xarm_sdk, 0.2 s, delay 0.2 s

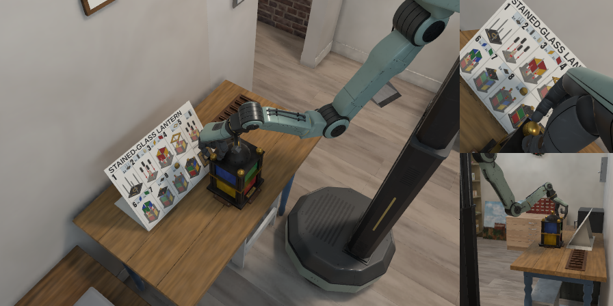R 492 470 219, 0 0 -100, 97 24 0, 12, tips 19 35 149, 21 79 150, 9 54 85, -13 50 75. Base. Camera -16 1113 1285, 34 -51 -79, -82 -57 1
arm.set_servo_cartesian([492.4, 470.1, 219.2, 180.0, 0.3, 103.9])
arm.set_gripper_position(92)
arm.move_thumb(18.8, 34.7, 149.0)
arm.move_index(20.9, 78.8, 149.9)
arm.move_middle(8.5, 53.6, 84.6)
arm.move_ring(-13.5, 50.5, 75.3)
base.move(0.0, 0.0, 0.0)

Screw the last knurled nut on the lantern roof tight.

arm.set_servo_cartesian([492.6, 470.7, 219.2, 180.0, 0.3, 103.8])
arm.set_gripper_position(16)
arm.move_thumb(1.0, 42.6, 149.0)
arm.move_index(38.8, 71.5, 149.9)
arm.move_middle(8.4, 53.6, 84.5)
arm.move_ring(-13.5, 50.5, 75.4)
base.move(-0.1, 0.0, 0.0)
